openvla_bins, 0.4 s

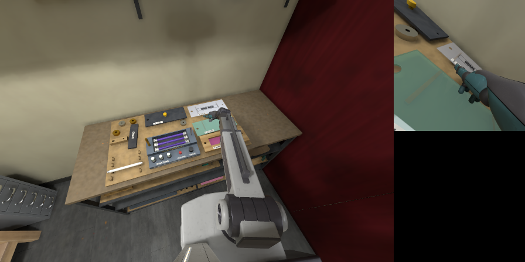R 123 -76 1078, 0 59 81, -35 -75 55, 0, tips 65 96 80, 22 63 103, 4 85 109, -12 61 103, -31 76 106. Base. Camera 1658, 0 -60 -80

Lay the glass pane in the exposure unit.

124 113 127 149 119 130 0 128 128 128 128 128 128 128 128 128 128 128 128 127 131 128 128 128 128
